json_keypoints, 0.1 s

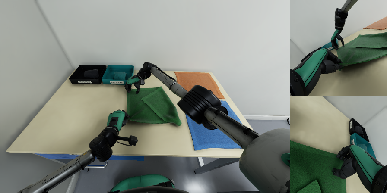R 639 -6 824, 0 1 -100, 38 93 1, 40, tips 15 19 124, 21 75 125, 4 74 125, -13 75 122, -27 78 109. L 419 39 839, 41 -26 -87, -89 7 -44, 0, tips 15 -46 125, 23 -54 127, 2 -49 126, -12 -47 121, -28 -49 109. Base. Head -8 42. Camera 123 -12 1329, 67 -10 -73, -14 -99 1
{"right": {"points": [638.8, -7.4, 944.1, 627.5, -34.0, 823.9, 650.0, 21.5, 824.4], "thumb": [15.2, 19.5, 123.9], "index": [20.7, 74.6, 125.3], "middle": [4.0, 74.2, 124.9], "ring": [-12.7, 75.1, 121.6], "little": [-27.0, 77.5, 109.4]}, "left": {"points": [369.5, 69.6, 943.9, 410.3, 39.5, 834.6, 428.1, 38.0, 843.5], "thumb": [14.6, -46.1, 124.6], "index": [22.9, -54.4, 126.9], "middle": [2.2, -48.9, 126.1], "ring": [-12.3, -47.2, 121.4], "little": [-27.7, -48.5, 108.7]}, "base": [0.0, 0.0, 0.000], "head": [-0.138, 0.732]}

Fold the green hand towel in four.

{"right": {"points": [638.9, -7.3, 942.7, 627.6, -34.0, 822.5, 650.2, 21.5, 823.0], "thumb": [15.3, 19.1, 123.9], "middle": [4.0, 74.3, 124.9], "ring": [-12.7, 75.0, 121.6], "little": [-27.1, 78.2, 109.4]}, "left": {"points": [369.5, 69.6, 943.9, 410.0, 39.7, 834.5, 428.3, 38.1, 843.6], "thumb": [21.2, -88.1, 99.3], "index": [17.9, -25.8, 112.4], "middle": [5.7, -35.3, 118.4], "ring": [-12.2, -47.4, 121.4]}, "base": [0.2, 0.1, 0.000]}
